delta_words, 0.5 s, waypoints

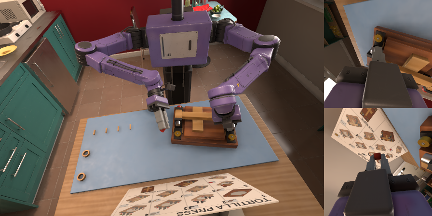R -40 524 355, 20 40 -89, 49 75 45, 19. L 230 573 368, 34 94 6, -93 33 15, 0. Base. Camera 709, -7 76 65, 100 9 0

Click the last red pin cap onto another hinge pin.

R right 136 up 2 away 79 tipnear 5 ccw 20 tipleft 20 close 19 L right 24 down 23 near 2 tipaway 9 ccw 5 tipleft 3 B500500500
